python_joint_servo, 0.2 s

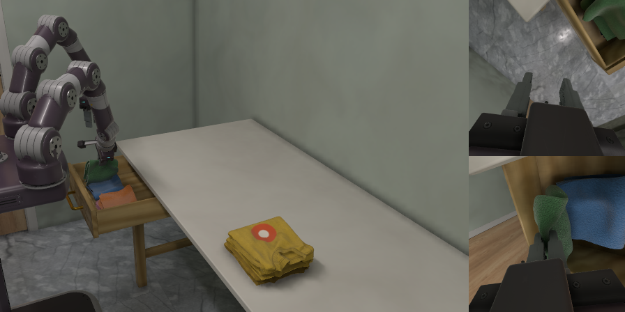R joints -48 49 21 89 106 25 -55, 332 248 784, -1 59 -81, 2 -81 -59, 10. L joints 41 29 17 100 -1 34 -92, 355 452 875, -1 0 -100, -77 -63 1, 45. Torso joints 656. Base. Camera -76 -1563 1648, 45 79 -42, 88 -48 3
right.servo_j([-0.837, 0.848, 0.374, 1.558, 1.856, 0.434, -0.963])
right.gripper.move(0.010)
left.servo_j([0.723, 0.498, 0.302, 1.746, -0.009, 0.601, -1.601])
left.gripper.move(0.045)
torso.move(0.656)
base.move(0.000, 0.000, 0.000)

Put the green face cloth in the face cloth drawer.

right.servo_j([-0.823, 0.840, 0.401, 1.558, 1.883, 0.448, -1.007])
right.gripper.move(0.006)
